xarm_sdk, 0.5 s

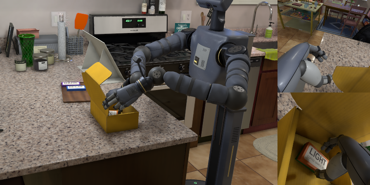R 605 34 51, -8 -34 -94, 93 -36 5, 55, tips 14 13 124, 24 82 126, 7 82 125, -10 43 56, -22 42 51. L 682 250 188, 39 -59 -71, -83 -55 0, 43, tips 15 -18 124, 24 -75 126, 6 -76 125, -10 -40 66, -21 -39 60. Base. Camera 1084 1506 735, -36 -86 -35, -93 36 6
right.set_servo_cartesian([604.6, 34.0, 51.5, 176.9, 19.9, 67.6])
right.set_gripper_position(485)
right.move_thumb(14.4, 12.6, 124.4)
right.move_index(24.0, 82.4, 125.6)
right.move_middle(6.8, 82.4, 125.1)
right.move_ring(-10.4, 43.1, 55.7)
right.move_little(-21.9, 41.5, 51.0)
left.set_servo_cartesian([682.5, 249.8, 188.2, -179.9, -45.1, -56.5])
left.set_gripper_position(377)
left.move_thumb(15.1, -18.1, 124.4)
left.move_index(23.7, -75.5, 125.5)
left.move_middle(6.3, -75.8, 125.2)
left.move_ring(-10.1, -40.4, 66.3)
left.move_little(-21.5, -39.0, 59.6)
base.move(0.0, 0.0, 0.0)

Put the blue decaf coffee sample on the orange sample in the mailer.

right.set_servo_cartesian([603.4, 8.9, 124.7, 175.8, 8.3, 62.1])
right.set_gripper_position(580)
right.move_thumb(14.4, 7.1, 124.4)
right.move_index(24.0, 87.4, 125.6)
right.move_middle(6.8, 86.7, 125.1)
right.move_ring(-10.2, 40.9, 63.2)
right.move_little(-21.2, 39.5, 57.1)
left.set_servo_cartesian([682.0, 249.8, 188.7, -179.9, -45.1, -56.5])
left.set_gripper_position(378)
left.move_thumb(15.0, -17.9, 124.3)
left.move_index(23.7, -75.7, 125.6)
left.move_middle(6.3, -76.0, 125.3)
left.move_ring(-10.2, -40.5, 66.5)
left.move_little(-20.7, -39.1, 59.6)
